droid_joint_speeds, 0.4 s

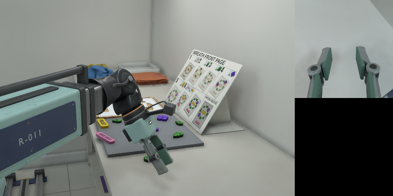R joints -45 90 17 21 -33 -85 82, 506 275 87, 45 -32 -83, -59 -81 0, 38. Torso joints 564. Base. Camera 253 -372 476, 29 91 -30, 95 -30 2

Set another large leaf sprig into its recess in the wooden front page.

[0.01, 0.00, -0.001, -0.001, 0.00, 0.00, 0.00, 0.60, 0.000, 0.003, 0.223, 0.000]
